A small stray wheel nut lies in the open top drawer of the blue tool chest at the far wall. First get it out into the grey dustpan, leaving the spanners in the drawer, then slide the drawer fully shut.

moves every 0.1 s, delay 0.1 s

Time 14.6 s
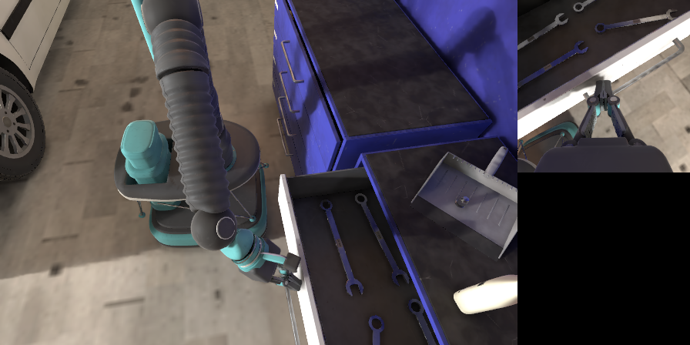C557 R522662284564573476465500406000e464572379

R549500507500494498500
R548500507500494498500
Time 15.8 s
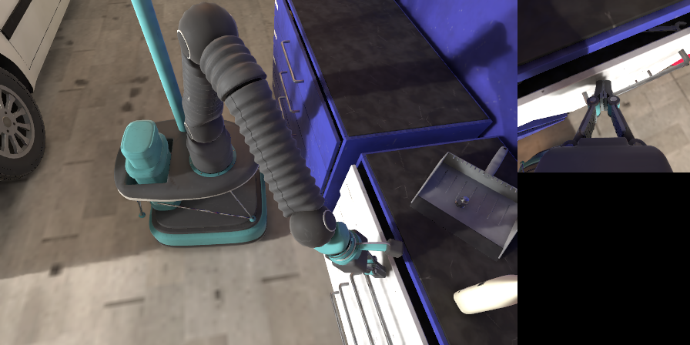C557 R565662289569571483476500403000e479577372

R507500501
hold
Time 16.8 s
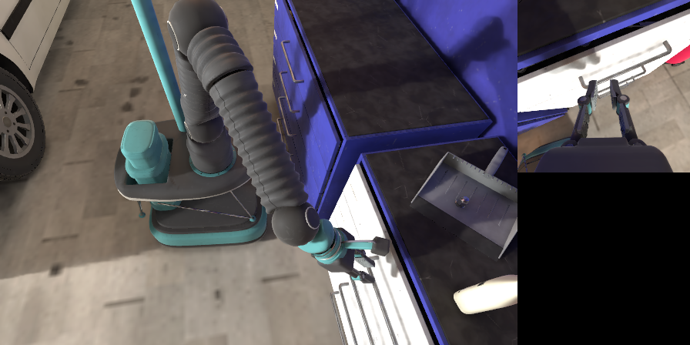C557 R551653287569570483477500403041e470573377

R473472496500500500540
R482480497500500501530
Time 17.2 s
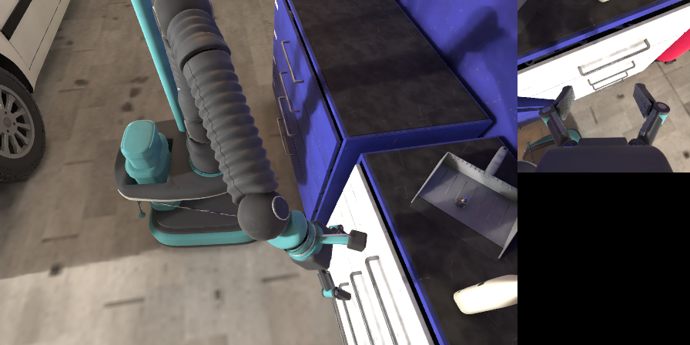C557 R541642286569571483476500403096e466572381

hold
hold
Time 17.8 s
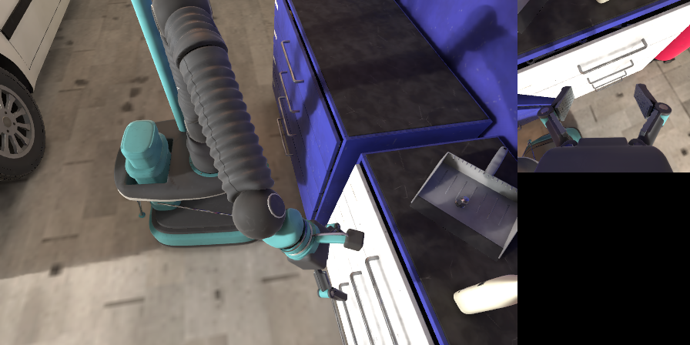C557 R540642286569571483476500403096e466572381

hold
hold
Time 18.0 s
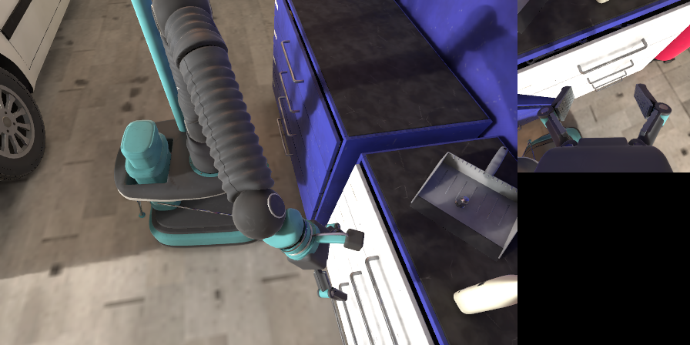C557 R540642286569571483476500403096e466572381

hold
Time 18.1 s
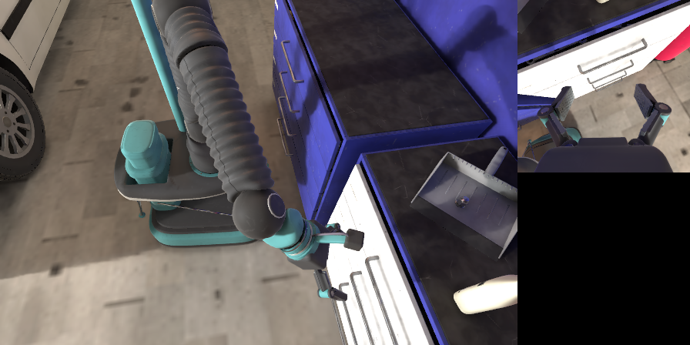C557 R540642286569571483476500403096e466572381

hold
hold
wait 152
done
